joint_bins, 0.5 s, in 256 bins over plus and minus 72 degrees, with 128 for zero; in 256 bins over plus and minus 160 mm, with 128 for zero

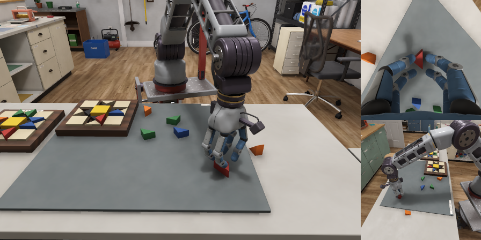R joints 1 44 75 0 61 65, 976 -14 63, 0 0 -100, 40 -92 1, 20, tips 19 -18 146, 18 18 146, -18 18 146, -18 -18 146. Torso joints 345. Camera 1404 -242 443, -83 22 -50, 26 97 0

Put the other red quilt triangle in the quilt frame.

128 131 130 128 124 129 40 128 128 128 128 128 128 128 128 128 128 128 128 128
